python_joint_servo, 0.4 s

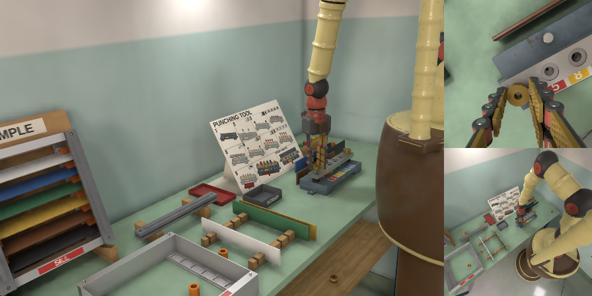R joints -16 18 50 99 0 13 -158, 440 122 929, -1 0 -100, -10 -99 0, 30. Torso joints 416. Base. Camera -640 997 1483, 86 -40 -33, -44 -89 -7
arm.servo_j([-0.288, 0.322, 0.873, 1.729, 0.007, 0.219, -2.756])
arm.gripper.move(0.030)
torso.move(0.416)
base.move(0.000, 0.000, 0.000)

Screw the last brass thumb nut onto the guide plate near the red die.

arm.servo_j([-0.288, 0.331, 0.875, 1.722, 0.006, 0.216, -2.750])
arm.gripper.move(0.000)
